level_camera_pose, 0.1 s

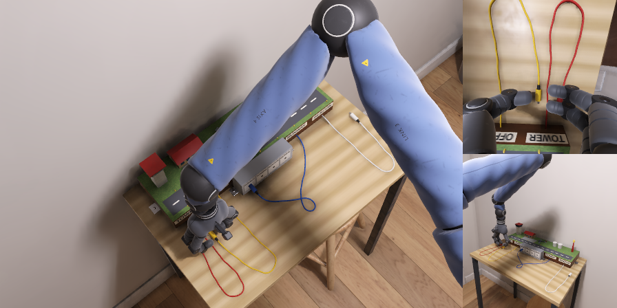R -161 1351 504, -1 100 0, -79 -1 -62, 24, tips 0 -24 159, 15 22 160, -15 22 160. Base. Camera 1384, -7 87 49, 100 8 0
R460838376499600500421499438024t500500500i500500500m500500500 B500500500

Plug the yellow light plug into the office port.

R460838376499600500421499438022t500503500i500498500m500498500
